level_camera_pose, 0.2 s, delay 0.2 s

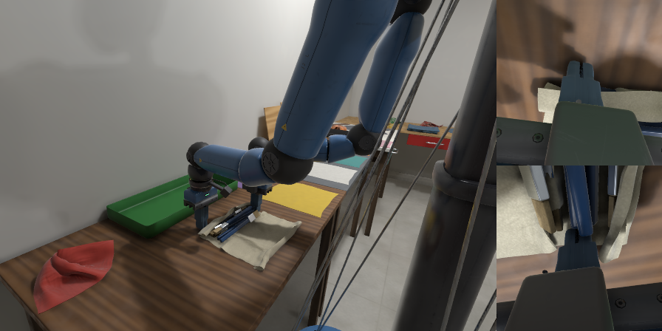R 46 442 834, 0 100 1, -84 -1 54, 2. L -126 435 707, 0 100 0, 60 0 80, 2. Base. Camera 456, 1 32 95, 100 -4 0
R512610458500600501416499554002 L468609427500600500560500580002 B500500500

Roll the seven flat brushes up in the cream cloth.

R511611459500600501416500554006 L466610428500600500560500580006
